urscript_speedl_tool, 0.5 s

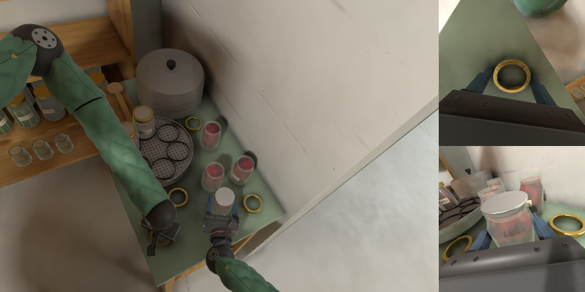R 161 929 373, 6 17 98, 100 0 -7, 77. L -39 975 257, 0 100 0, -91 0 41, 81. Base. Camera 1811, 14 83 54, 99 -16 0

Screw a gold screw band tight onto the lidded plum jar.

speedl(in_tool([0.000, 0.000, 0.000, 0.00, 0.00, 0.00]), a=5) # right
rq_move(101) # right
speedl(in_tool([-0.003, -0.003, -0.037, 0.00, 0.01, -0.17]), a=5) # left
rq_move(113) # left
set_base([0.000, 0.000, 0.000])
